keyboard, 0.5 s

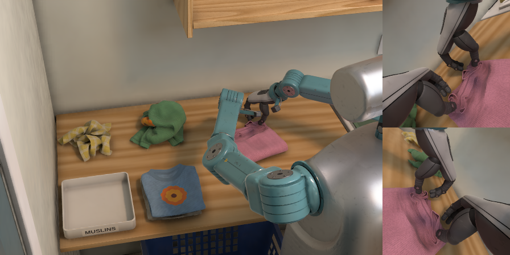R 230 1197 1483, -2 100 2, -77 -3 64, 24, tips 15 27 124, 21 66 125, 4 67 125. L 140 1196 1441, 0 100 3, 1 3 -100, 24, tips 15 -27 124, 21 -67 125, 4 -67 125. Base. Camera 1234, 1 64 77, 100 -1 0

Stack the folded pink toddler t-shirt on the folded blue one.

R> a5 r16 w24 i6 e2 j6 x1 L> a14 r5 w22 i9 q2 x1
